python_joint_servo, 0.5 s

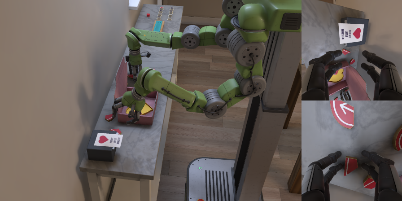R joints 9 7 58 25 145 109 23, 567 -277 15, 0 0 -100, -39 92 0, 48, tips 18 -32 147, 18 32 146, -18 32 147, -18 -32 146. L joints 14 -16 58 86 149 126 -55, 547 258 184, 47 -12 -87, 88 0 47, 49, tips 18 33 147, 18 -32 147, -18 -33 147, -18 33 147. Torso joints 765. Base. Camera 321 1313 1154, 8 -77 -64, -100 -10 0
right.servo_j([0.162, 0.115, 1.015, 0.436, 2.529, 1.902, 0.394])
right.gripper.move(0.048)
right.move_thumb(0.018, -0.032, 0.147)
right.move_index(0.018, 0.032, 0.146)
right.move_middle(-0.018, 0.032, 0.147)
right.move_ring(-0.018, -0.032, 0.146)
left.servo_j([0.253, -0.281, 1.008, 1.494, 2.607, 2.193, -0.955])
left.gripper.move(0.049)
left.move_thumb(0.018, 0.033, 0.147)
left.move_index(0.018, -0.032, 0.147)
left.move_middle(-0.018, -0.033, 0.147)
left.move_ring(-0.018, 0.033, 0.147)
torso.move(0.765)
base.move(0.000, 0.000, 0.000)

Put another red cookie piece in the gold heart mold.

right.servo_j([0.161, 0.121, 0.983, 0.464, 2.527, 1.905, 0.392])
right.gripper.move(0.040)
right.move_thumb(0.018, -0.027, 0.147)
right.move_index(0.018, 0.025, 0.146)
right.move_middle(-0.018, 0.026, 0.146)
right.move_ring(-0.018, -0.025, 0.146)
left.servo_j([0.253, -0.299, 1.030, 1.473, 2.623, 2.166, -0.943])
left.gripper.move(0.050)
left.move_index(0.018, -0.033, 0.146)
torso.move(0.769)
